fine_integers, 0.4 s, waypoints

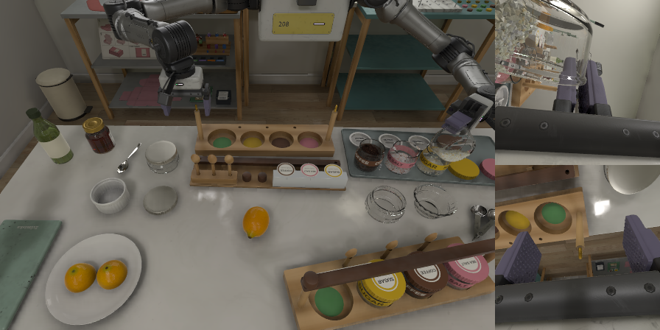R 518 -344 194, 0 0 -100, 0 -100 0, 94. L 544 347 159, 57 -82 -2, 3 0 100, 8. Base. Camera 1133 -179 646, -68 -1 -74, -1 100 -1
51803,-34430,19359,31409,-5,3,9400,54419,34662,15892,15302,4963,4565,795,0,0,0

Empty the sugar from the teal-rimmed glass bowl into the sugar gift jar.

51816,-34403,19362,31411,-4,5,9400,53948,34669,15747,15185,4537,4846,12,-9,9,-2
